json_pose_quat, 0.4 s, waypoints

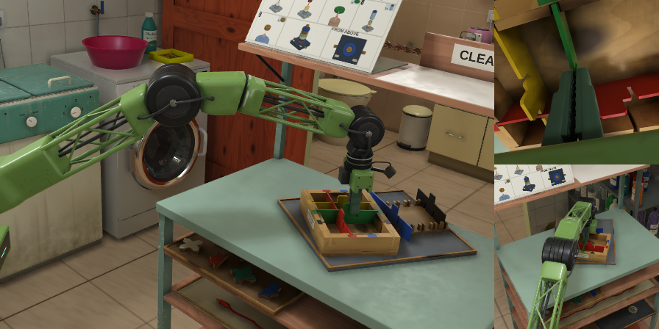R 1110 -36 56, 4 0 -100, 0 -100 0, 3. Base. Camera 611 -1364 767, 14 91 -39, 99 -13 7
{"arm": {"position": [1.110, -0.036, 0.056], "rotation": [0.002, -1.000, 0.001, -0.022], "gripper": 0.003}, "base": [0.000, 0.000, 0.000]}

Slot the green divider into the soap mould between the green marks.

{"arm": {"position": [1.110, -0.036, 0.048], "rotation": [0.002, -1.000, 0.001, -0.030], "gripper": 0.002}}
